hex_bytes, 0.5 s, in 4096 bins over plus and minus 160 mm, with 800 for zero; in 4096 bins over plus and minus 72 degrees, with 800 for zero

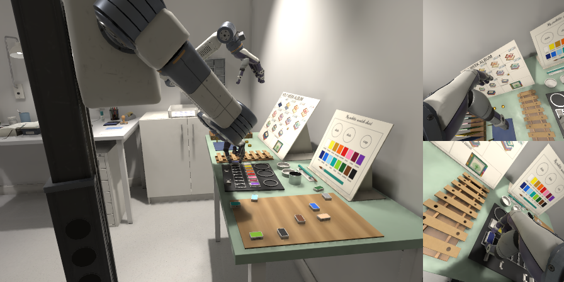R 88 364 964, 0 100 0, 100 0 1, 15, tips 15 27 124, 15 67 126, 6 45 62, -10 43 55, -22 42 50. L 169 50 1107, 0 100 0, -94 0 -34, 96, tips 15 12 123, 21 -106 124, 4 -106 125, -13 -107 122, -28 -104 102. Base. Camera 398, -1 28 96, 100 3 0

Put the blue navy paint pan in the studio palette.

7FD7F9871800800815FFF800800800800800800800800800800800800800800800800800800800800800000800800800800800800800800800800800800800800800800800800
